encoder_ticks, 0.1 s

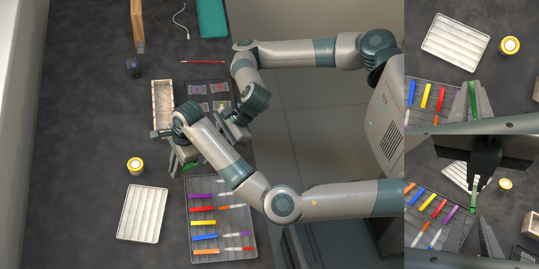R joints 63 31 -57 125 -136 100 58, 638 -99 125, 60 16 -79, 26 -97 0, 28. L joints 81 -4 -66 60 58 -103 -109, 740 -71 110, 19 5 -98, 26 -97 0, 13. Torso joints 603. Camera 817 714 1437, -12 -56 -82, -98 19 1
2770,2401,1395,3465,501,3182,2704,28,2968,2004,1301,2732,2706,878,807,13,603

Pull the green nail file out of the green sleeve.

2771,2397,1394,3450,497,3175,2697,28,2968,2004,1301,2732,2706,878,807,0,603
